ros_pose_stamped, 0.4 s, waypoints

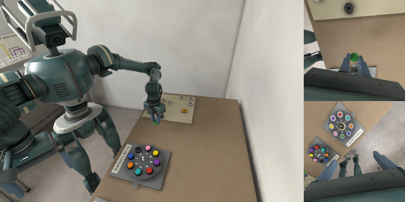R 476 -271 1165, 0 0 -100, -18 -98 0, 110. L 412 238 960, 0 0 -100, 99 11 0, 23. Base. Camera 866 -233 1542, -58 59 -56, 75 66 -9
right_pose: {position: {x: 0.4762, y: -0.2713, z: 1.1650}, orientation: {x: -0.996, y: 0.088, z: 0.000, w: 0.002}}
right_gripper: {position: 0.1100}
left_pose: {position: {x: 0.4119, y: 0.2376, z: 0.9601}, orientation: {x: 0.665, y: 0.746, z: -0.002, w: 0.001}}
left_gripper: {position: 0.0234}
base: {forward: 0.0000, left: 0.0000, turn_left: 0.000}

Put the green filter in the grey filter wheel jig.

right_pose: {position: {x: 0.4761, y: -0.2716, z: 1.1645}, orientation: {x: -0.996, y: 0.088, z: 0.000, w: 0.002}}
left_pose: {position: {x: 0.4267, y: 0.1152, z: 0.9537}, orientation: {x: 0.666, y: 0.746, z: -0.003, w: 0.001}}
left_gripper: {position: 0.0169}
base: {forward: 0.0000, left: 0.0001, turn_left: 0.000}
